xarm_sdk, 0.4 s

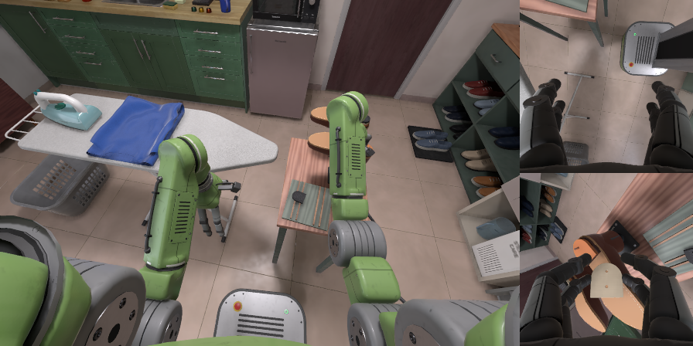R 612 -262 244, 29 -39 -87, -52 70 -49, 41, tips 18 -29 146, 18 29 146, -18 31 147, -18 -30 147. L 361 151 226, 3 -13 -99, -100 -2 -3, 126, tips 18 74 147, 18 -74 147, -18 -74 147, -18 74 147. Base. Camera 104 7 808, 56 5 -83, 9 -100 0
right.set_servo_cartesian([611.7, -262.0, 244.1, -150.7, 0.0, -143.0])
right.set_gripper_position(277)
right.move_thumb(18.4, -28.6, 146.3)
right.move_index(18.4, 28.5, 146.4)
right.move_middle(-18.4, 30.6, 147.0)
right.move_ring(-18.4, -30.3, 146.9)
left.set_servo_cartesian([361.5, 151.0, 225.9, -178.5, -7.5, -88.9])
left.set_gripper_position(850)
left.move_thumb(18.4, 74.0, 146.6)
left.move_index(18.4, -74.1, 146.5)
left.move_middle(-18.4, -74.1, 146.5)
left.move_ring(-18.4, 74.1, 146.5)
base.move(0.0, 0.0, 0.0)

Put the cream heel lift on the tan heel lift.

right.set_servo_cartesian([639.2, -276.6, 254.4, -153.1, -22.2, -124.4])
right.set_gripper_position(278)
right.move_thumb(18.4, -28.8, 146.4)
right.move_index(18.4, 28.9, 146.4)
right.move_middle(-18.4, 13.0, 142.5)
right.move_ring(-18.4, -12.8, 141.9)
